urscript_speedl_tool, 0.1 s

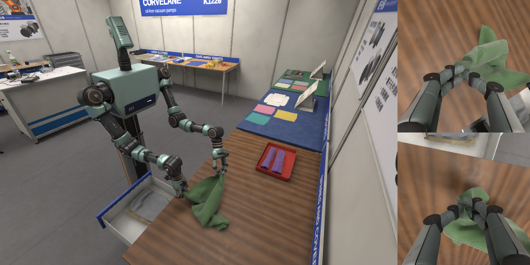R -99 814 629, 14 99 4, 35 -8 93, 0, tips 0 -6 146, 12 5 147, -12 5 147. L 116 759 737, 11 87 -48, -85 -17 -50, 0, tips 0 7 147, 12 -6 146, -12 -8 148. Base. Camera 1716, -1 55 84, 100 2 0

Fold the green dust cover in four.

speedl(in_tool([-0.030, 0.007, -0.096, -0.01, -0.21, -0.36]), a=5) # right
rq_move(255) # right
set_thumb([0.000, 0.000, 0.000]) # right
set_index([0.000, 0.000, 0.000]) # right
set_middle([0.000, 0.000, 0.000]) # right
speedl(in_tool([-0.017, -0.015, -0.091, 0.03, -0.01, -0.01]), a=5) # left
rq_move(255) # left
set_thumb([0.000, 0.000, 0.000]) # left
set_index([0.000, 0.000, 0.000]) # left
set_middle([0.000, 0.000, 0.000]) # left
set_base([0.000, 0.000, 0.00])
